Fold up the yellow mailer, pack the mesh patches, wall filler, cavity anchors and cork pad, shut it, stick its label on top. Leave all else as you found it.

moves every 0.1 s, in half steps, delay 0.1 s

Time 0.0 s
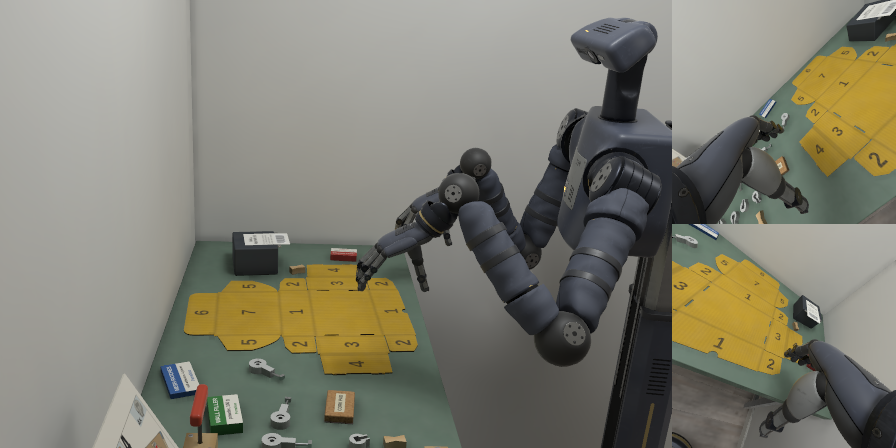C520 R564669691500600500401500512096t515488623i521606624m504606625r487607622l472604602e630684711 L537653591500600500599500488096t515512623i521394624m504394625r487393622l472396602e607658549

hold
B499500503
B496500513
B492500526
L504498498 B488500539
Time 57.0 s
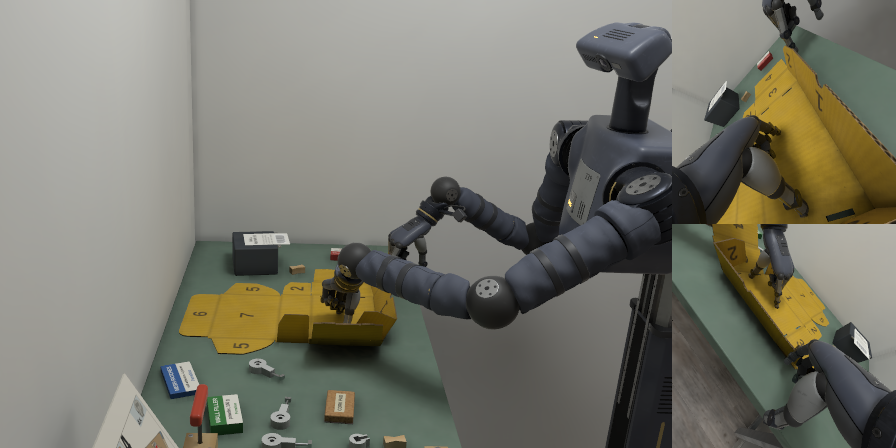C520 R552692693500600500408500462053t515500624i515593625m506543574r490540566l479539560e640681724 L515700639488599500509501400074t514514622i514395624m506456574r490460566l479461560e577648563

R437484487 Lt502494502
R442488476i499502500 Lt502494502i502499500
R451492461 Lt502493502
R466494449
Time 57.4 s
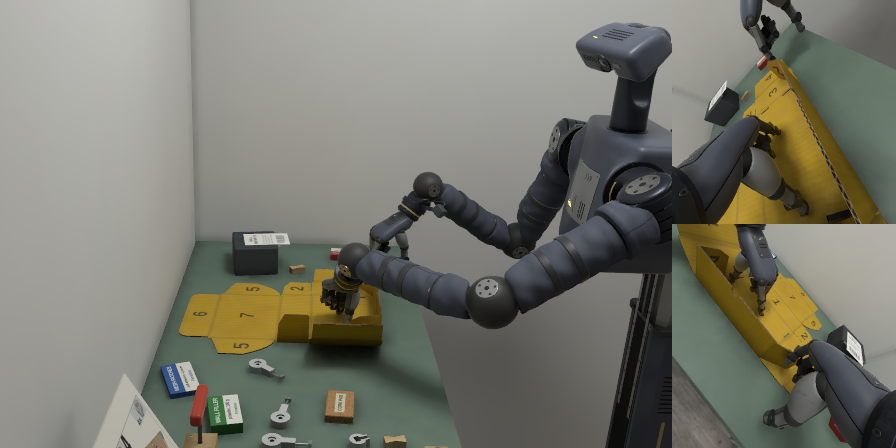C520 R540688690500600500406500465052t515500624i515591626m506543574r490540566l479539560e627680721 L515700639488599500509501400074t514514622i515395624m506456574r490460566l479461560e577648563

R481496444i500503499 Lt502492503i502499500
R502498443 Li502499500
R519500446
R534506453i501502500 Lt503491503i502499500
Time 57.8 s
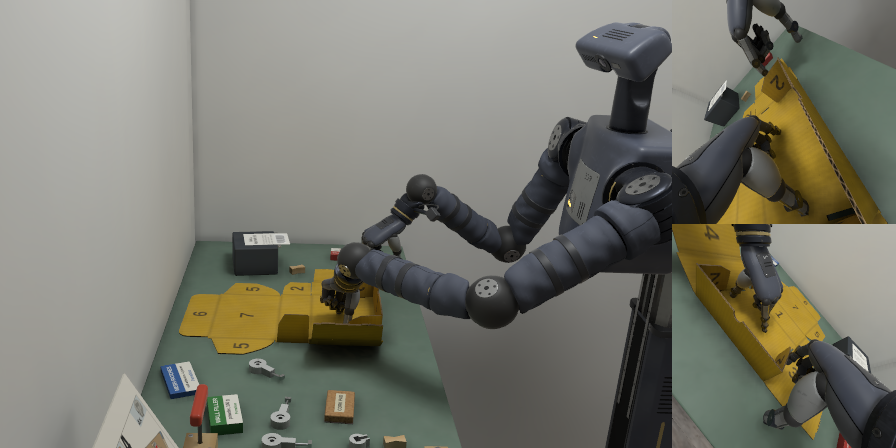C520 R537687678499600500406499466053t515500624i514593625m506543574r490540566l479539560e620681715 L514700639489599499509501400074t515514622i515394624m506456574r490460566l479461560e577648563

R543512461i502501500
R541514471
R531514484 Lt502491503
R497508493499500497500i501499501 L501526498
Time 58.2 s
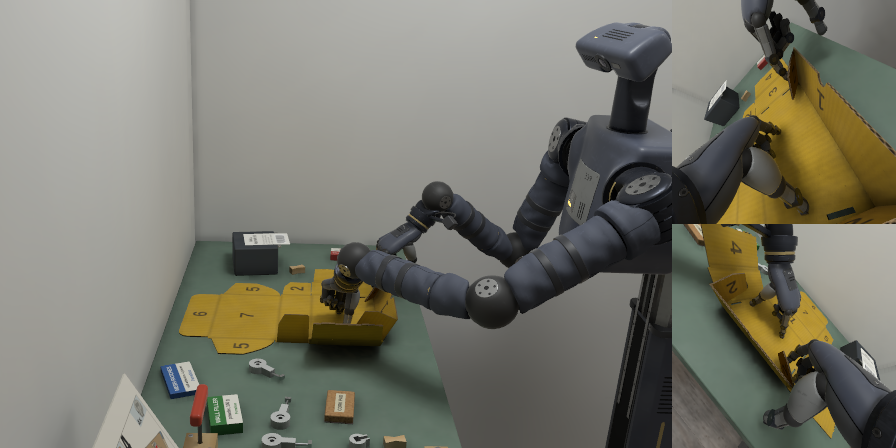C520 R545688670499600500406499465054t515500624i515595625m506543574r490540566l479539560e626683711 L514700639489599499509500400073t515513623i515394624m506456574r490460566l479461560e577648563

R463502499e473496486
R442500502i500498501
R438498502i500498500 Lt502491503
R437498504i500498500 Li501500500
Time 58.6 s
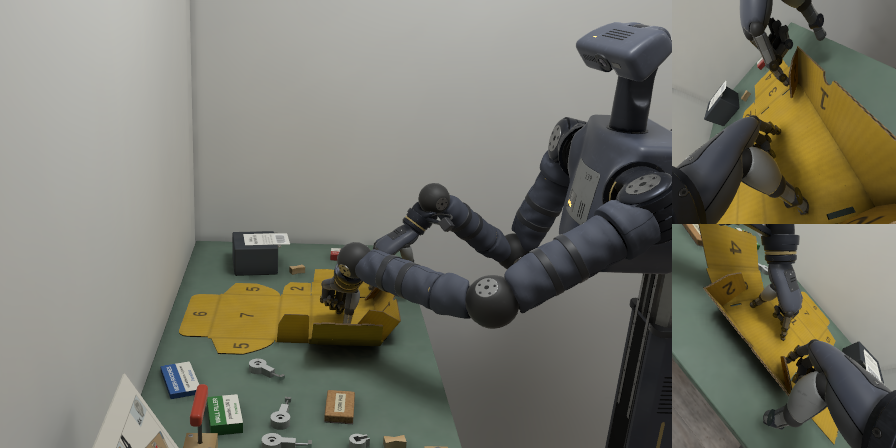C520 R541689669500600500406500465054t515500624i516595626m506543574r490540566l479539560e622683709 L514700639489599499509500400073t515513623i516394624m506456574r490460566l479461560e577648563

R437498504i500499500
R442498502i499500500 Lt502490503
R452498501
R470502503
